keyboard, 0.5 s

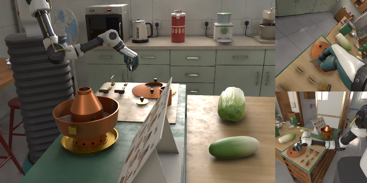R -54 444 1536, -1 100 2, 100 1 3, 0, tips 15 39 124, 23 51 125, 7 52 124, -10 41 57, -21 40 52. Base. Camera 567, -1 36 93, 100 4 0

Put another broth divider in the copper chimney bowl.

> d56 r65 s84 i2 q18 j1 ring 0 1 -1 little -1 1 -1
